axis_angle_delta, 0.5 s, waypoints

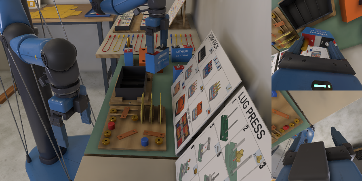R 512 -425 133, 0 0 -100, 0 -100 0, 94. L 565 73 204, 1 0 -100, 25 97 0, 82. Base. Camera 904 -835 570, -38 77 -51, 91 42 -4

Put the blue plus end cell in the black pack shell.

right position: -0.1 0.0 0.0; rotation: 0.13 -0.99 -0.01 0.1
left position: -6.0 -9.4 -1.5; rotation: 0.00 0.00 -1.00 45.2; gripper: 7.0
base: 0.0 0.0 0.0
